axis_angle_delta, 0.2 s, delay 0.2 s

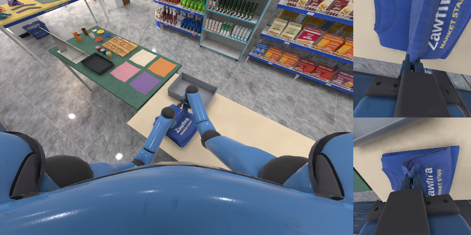R 594 -67 167, 9 11 -99, -61 -78 -14, 12. L 436 58 168, 9 5 -99, -61 -79 -10, 13. Base. Head 0 62. Camera 95 0 947, 47 0 -88, 0 -100 0

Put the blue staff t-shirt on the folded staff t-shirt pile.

right position: 0.0 0.0 0.1; rotation: 0.47 -0.22 -0.86 0.1; gripper: 0.6
left position: -0.1 0.0 0.0; rotation: 0.12 0.52 -0.84 0.1; gripper: 0.8
base: 0.0 0.0 0.0
